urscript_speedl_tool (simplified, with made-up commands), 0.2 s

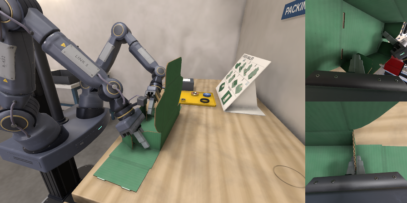R -30 336 419, 50 85 -16, -30 0 -95, 2. L -21 325 639, -23 70 -67, -23 -71 -67, 0. Base. Camera 359, -1 38 92, 100 2 0

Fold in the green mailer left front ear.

right: speedl(in_tool([0.000, 0.002, 0.000, 0.00, 0.00, 0.00]), a=5)
right: rq_move(255)
left: speedl(in_tool([-0.098, 0.055, 0.059, 0.00, 0.00, 0.00]), a=5)
left: rq_move(255)
set_base([0.000, 0.000, 0.00])
